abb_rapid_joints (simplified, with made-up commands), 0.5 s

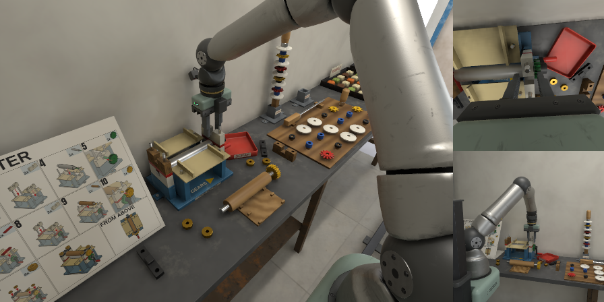R joints 39 45 38 89 -31 57 7, 599 -145 139, 0 0 -100, 1 -100 0, 34. Torso joints 513. Base. Camera 111 284 569, 55 -56 -62, -70 -72 2
MoveAbsJ [39.4,45.1,37.7,88.6,-31.1,57.1,7.0], v10, fine, tool0;
g_MoveTo 34.5;
Set_torso [512.9];
Set_base [0.0,0.0,0.0];

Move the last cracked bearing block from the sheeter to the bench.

MoveAbsJ [38.4,39.6,40.8,87.2,-27.8,63.6,8.0], v150, fine, tool0;
g_MoveTo 36.0;
Set_base [0.0,0.1,0.0];
